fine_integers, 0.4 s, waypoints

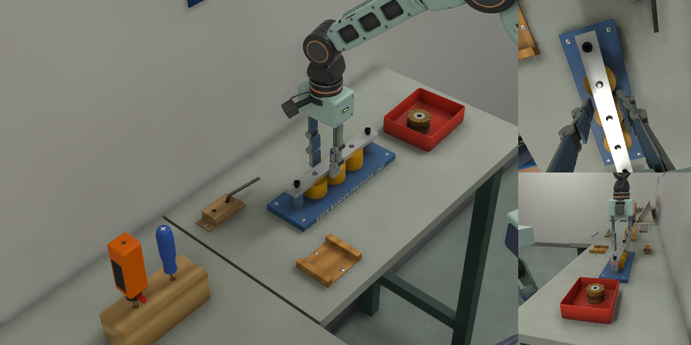R 452 322 79, 0 0 -100, 94 33 0, 40. Base. Camera -704 1002 1199, 69 -32 -65, -45 -89 -4
45223,32164,7934,18170,25596,30,4017,0,0,0

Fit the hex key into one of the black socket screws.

45739,33299,10033,18188,25558,3,4021,-3,8,-1
